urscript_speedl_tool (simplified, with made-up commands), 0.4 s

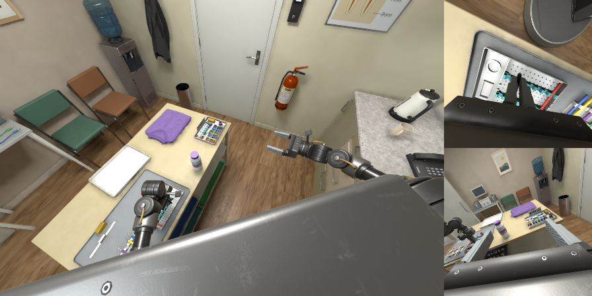R 252 584 441, -87 16 48, 50 15 86, 110. L -286 818 205, 0 100 0, -22 0 -98, 7. Base. Camera 881, 0 83 56, 100 0 0

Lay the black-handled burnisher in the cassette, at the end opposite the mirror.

right: speedl(in_tool([0.000, 0.000, 0.000, 0.00, 0.00, 0.00]), a=5)
right: rq_move(0)
left: speedl(in_tool([0.016, -0.028, 0.039, 0.00, -0.02, 0.35]), a=5)
left: rq_move(255)
set_base([0.000, 0.000, 0.000])
